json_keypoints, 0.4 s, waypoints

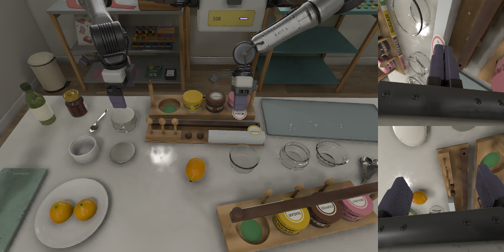R 599 -389 214, 0 0 -100, -100 5 0, 94. L 567 -13 128, 53 -2 -85, -85 2 -53, 0. Base. Camera 1133 -179 646, -68 -1 -74, -1 100 -1
{"right": {"points": [599.1, -388.6, 333.8, 656.2, -391.5, 213.9, 542.4, -386.1, 213.7]}, "left": {"points": [503.5, -10.8, 229.9, 558.9, -12.9, 122.9, 576.1, -13.3, 133.8]}, "base": [0.0, 0.0, 0.000]}

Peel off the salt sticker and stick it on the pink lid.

{"right": {"points": [598.7, -388.2, 333.4, 655.8, -391.1, 213.5, 542.0, -385.6, 213.3]}, "left": {"points": [399.7, 4.3, 259.7, 471.6, 3.2, 163.2, 486.6, 2.9, 176.4]}, "base": [-0.1, 0.6, 0.000]}
